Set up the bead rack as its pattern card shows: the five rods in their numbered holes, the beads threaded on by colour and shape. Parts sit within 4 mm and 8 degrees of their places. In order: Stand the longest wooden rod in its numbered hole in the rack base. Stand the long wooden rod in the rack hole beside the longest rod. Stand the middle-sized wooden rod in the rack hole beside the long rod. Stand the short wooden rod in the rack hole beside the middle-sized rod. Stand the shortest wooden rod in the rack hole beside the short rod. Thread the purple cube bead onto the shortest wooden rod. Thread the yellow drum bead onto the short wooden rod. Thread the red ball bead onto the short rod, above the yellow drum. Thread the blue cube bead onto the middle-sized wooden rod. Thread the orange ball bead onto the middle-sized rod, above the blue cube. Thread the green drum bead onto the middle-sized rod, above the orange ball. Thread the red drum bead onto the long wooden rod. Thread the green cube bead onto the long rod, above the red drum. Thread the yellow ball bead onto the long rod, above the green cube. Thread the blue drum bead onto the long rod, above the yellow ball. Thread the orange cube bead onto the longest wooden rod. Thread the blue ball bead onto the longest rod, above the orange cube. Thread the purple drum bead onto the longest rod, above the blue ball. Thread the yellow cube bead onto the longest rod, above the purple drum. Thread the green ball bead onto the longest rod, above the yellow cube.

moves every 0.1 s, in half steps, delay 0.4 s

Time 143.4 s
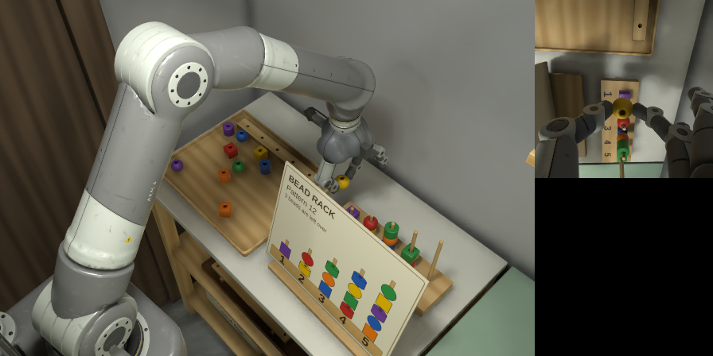C550 R534734444504600504575495566025t500473676i530599675m500521678r470595676e463614393

R577480411
R573482413
R553490434
R529498462
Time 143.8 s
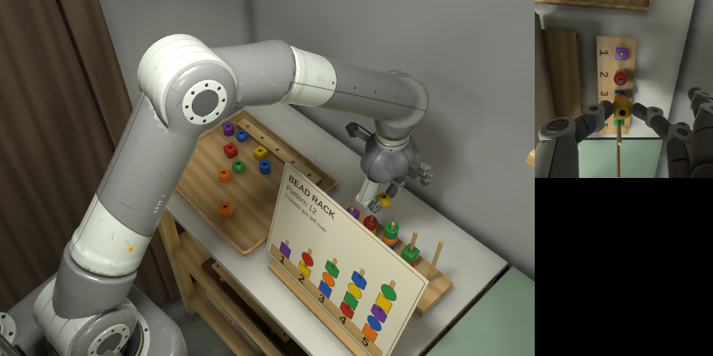C550 R553729426504600504575495566025t500473676i530599675m500521678r470595676e471615386

R513502482498502499500
R508502491
R504502495
R503502497
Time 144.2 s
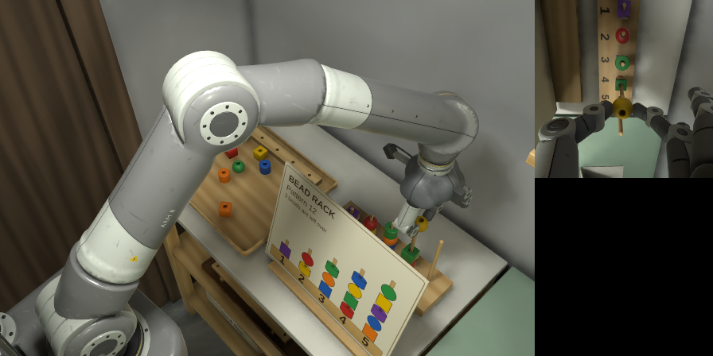C550 R565726411504600504575495566025t500473676i530599675m500521678r470595676e477616381

hold
hold
hold
R490504512
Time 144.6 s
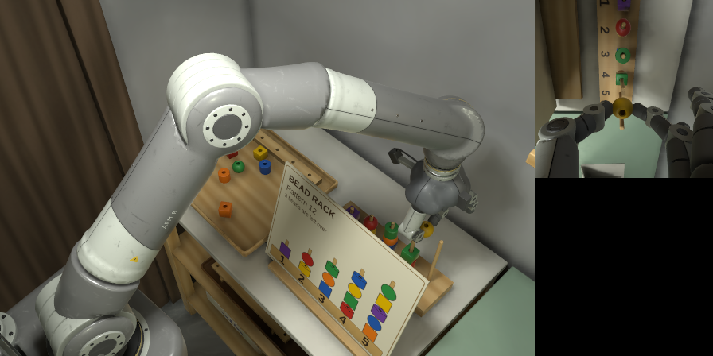C550 R566727410504600503576495565025t500473676i530599675m500521678r470595676e478617380

R484510523
R486512520
R492510509
R496510505t500510497m500487496
R499510502
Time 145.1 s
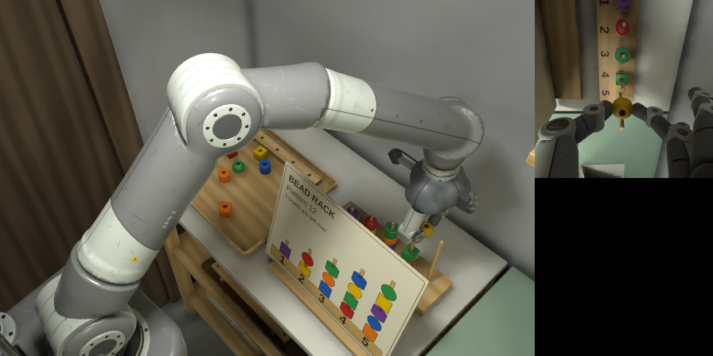C550 R565728411504600503576495565025t500473676i530599675m500521678r470595676e477617381

R500512500
R500516500
R500524500
R500534500
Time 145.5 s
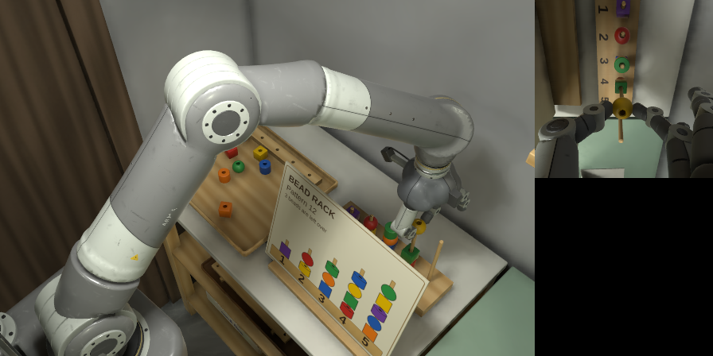C550 R563730414504600503576495565025t500473676i530599675m500521678r470595676e477617382

R500550497
R500560497
R498550499
R500532500
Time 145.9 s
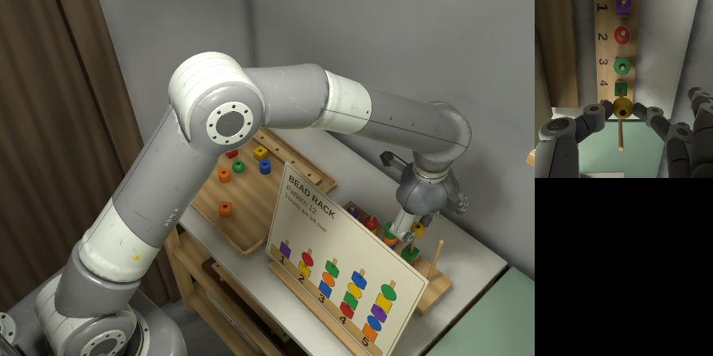C550 R563735413504600503576495565025t500473676i530599675m500522678r470595676e479619383

R500516500
R501508498
hold
R498500499
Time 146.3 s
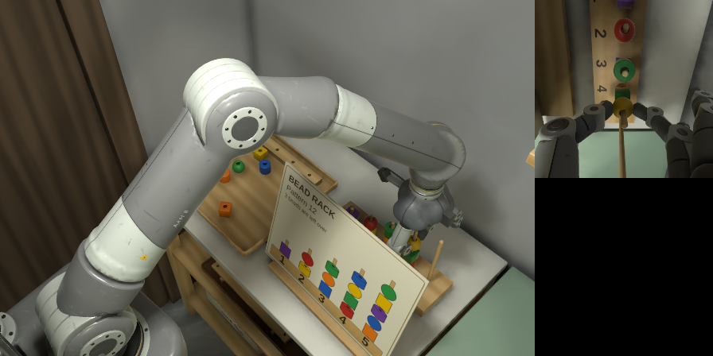C550 R563746413504600503576495565025t500473676i530599675m500522678r470595676e482623385

hold
hold
R500500500t500507498m500490497
R500502500t500502499m500496499
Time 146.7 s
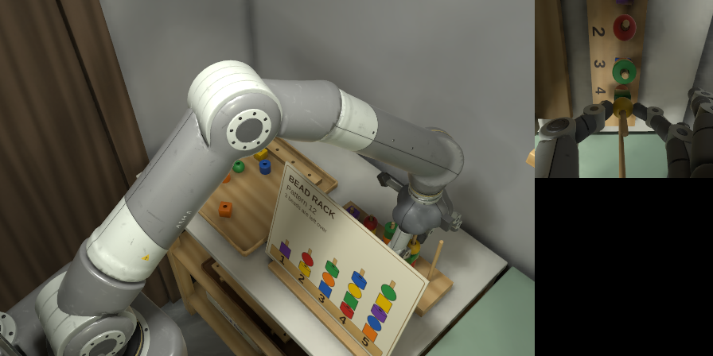C550 R563748413504600503576495565025t500473676i530599675m500522678r470595676e483623385

Rt500499500m500501500
Rt500498500m500502500
R500494500t500497500m500503500
R500488500t500496500m500504500
R500468500t500492500i500512492m500510500r500514493
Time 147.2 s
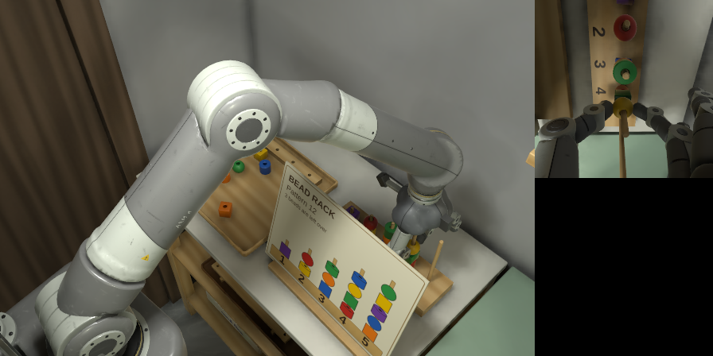C550 R563748413504600503576495565027t500472676i530599675m500523678r470595676e483623385

R500452500t500495500i500515491m500508500r500520489
R500452500i500516490r500522486
R497464503t500499500i500513490r500515489
R494478510i500507494r500511492
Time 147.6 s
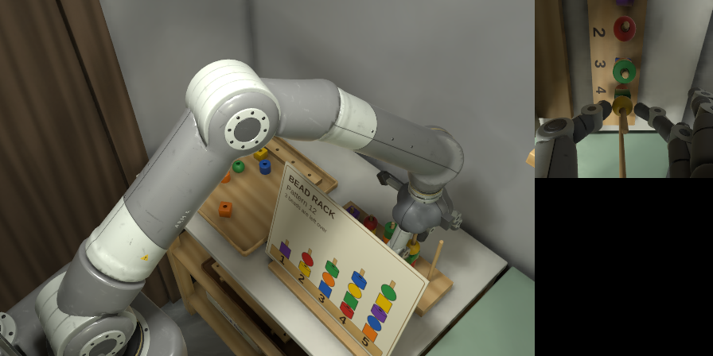C550 R563744413504600503576495565037t500468676i530602674m500528678r470598675e482622384

R486488522
R469502547i500503497r500504497
R451512571
R438520586i500504497r500501499
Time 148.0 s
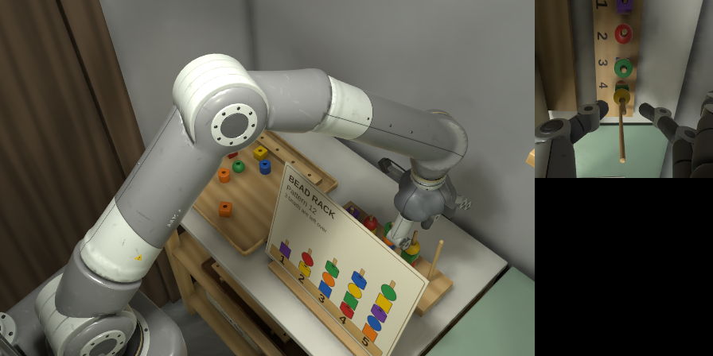C550 R563736414505600503576494565045t500465676i530617663m500533678r470620660e478618383

R427526593500498500500
R422530593
R420530592i500505496r500502498
R418532591i500505496r500503497
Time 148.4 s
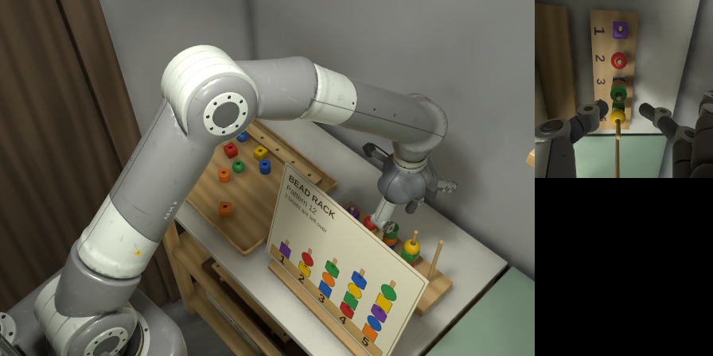C550 R553738428504600503576495565045t500465676i530616665m500533678r470625657e474618389

R415530588i500504496
R412530586i500503497
R409530583502500501500i500503497r500504496e459514546
R409530580i500505496
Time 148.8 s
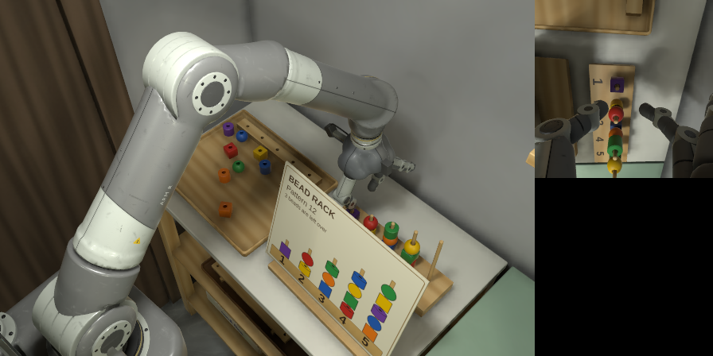C550 R535745449504600503575495566045t500465676i530622660m500533678r470622659e467620398

R406528578
R404530574i500502498
R404528571
R413526560
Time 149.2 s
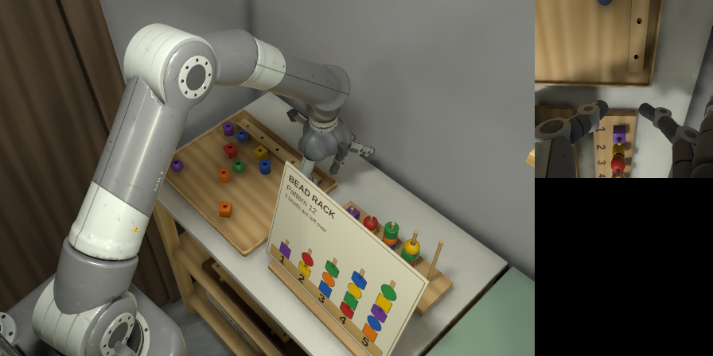C550 R515752467504600503575495566045t500465676i530622659m500533678r470622659e458623409

R428520549
R448516534
R464510522
R478506513
